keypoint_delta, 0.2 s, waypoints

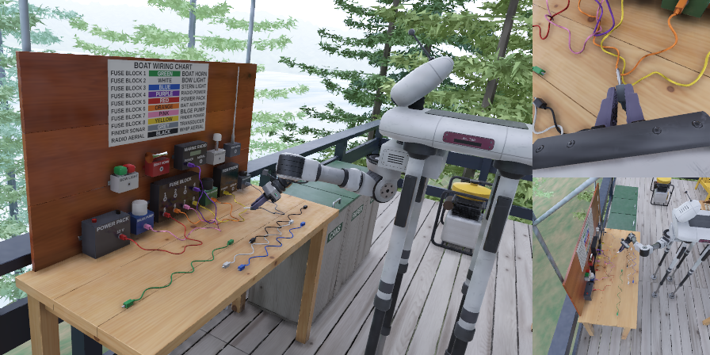R 18 656 1660, -69 70 -15, -20 0 98, 13. Base. Camera 732, 3 30 95, 99 -11 0

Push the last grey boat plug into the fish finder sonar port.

R549486512492499536502499512 B500500500
